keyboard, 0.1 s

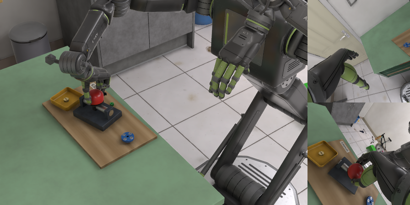R -225 921 1175, 0 100 0, 45 0 89, 51, tips 15 10 124, 23 77 126, 6 76 125, -10 43 56, -22 42 51. L 167 663 891, 0 100 0, 76 0 65, 96, tips 15 12 123, 21 -106 124, 4 -106 125, -13 -107 122, -28 -104 102. Base. Camera 1847, -2 63 77, 100 3 0

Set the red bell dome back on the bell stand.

R> s1 e11 x15
